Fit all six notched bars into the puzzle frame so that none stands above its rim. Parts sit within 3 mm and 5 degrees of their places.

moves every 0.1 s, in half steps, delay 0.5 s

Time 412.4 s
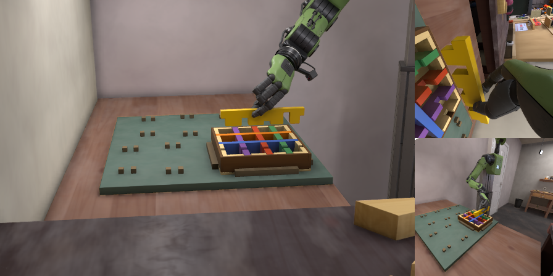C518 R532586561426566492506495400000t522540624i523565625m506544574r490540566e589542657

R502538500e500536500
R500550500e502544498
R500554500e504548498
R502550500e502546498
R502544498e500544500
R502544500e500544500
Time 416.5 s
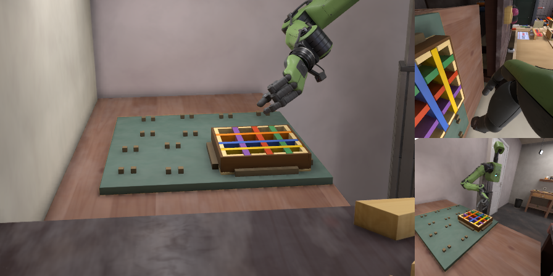C518 R540586567420559491512500401029t515517624i515577626m506544574r490540566e578553669

hold
hold
hold
hold
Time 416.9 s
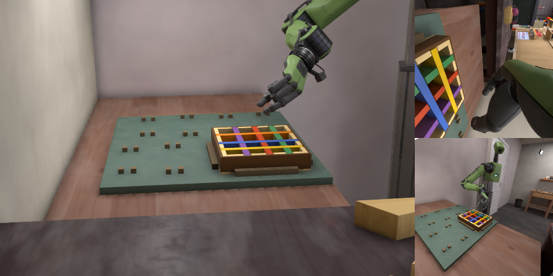C518 R540586567420559491512500401029t515517624i515577626m506544574r490540566e578553669

done
